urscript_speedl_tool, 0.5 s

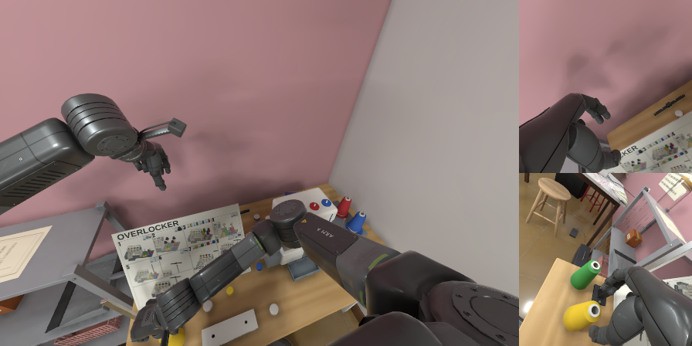R -269 639 83, 0 100 1, -100 0 -6, 60, tips 15 9 124, 24 84 126, 6 84 126, -10 40 66, -21 39 60. L -261 311 352, 0 100 0, 33 0 -94, 52, tips 15 -13 124, 24 -81 126, 6 -81 125, -10 -40 66, -21 -39 59. Base. Camera 779, 0 64 77, 100 0 0

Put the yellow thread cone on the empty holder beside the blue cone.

speedl(in_tool([0.003, 0.000, 0.012, 0.00, 0.01, 0.00]), a=5) # right
rq_move(111) # right
set_thumb([0.000, 0.008, 0.000]) # right
set_index([0.000, -0.006, 0.000]) # right
set_middle([0.000, -0.008, 0.000]) # right
set_ring([0.000, 0.000, 0.000]) # right
set_little([0.000, 0.000, 0.000]) # right
speedl(in_tool([0.001, 0.000, 0.000, 0.00, 0.00, 0.00]), a=5) # left
rq_move(115) # left
set_thumb([0.000, 0.000, 0.000]) # left
set_index([0.000, 0.000, 0.000]) # left
set_middle([0.000, 0.000, 0.000]) # left
set_ring([0.000, 0.000, 0.000]) # left
set_little([0.000, 0.000, 0.000]) # left
set_base([0.000, 0.000, 0.000])
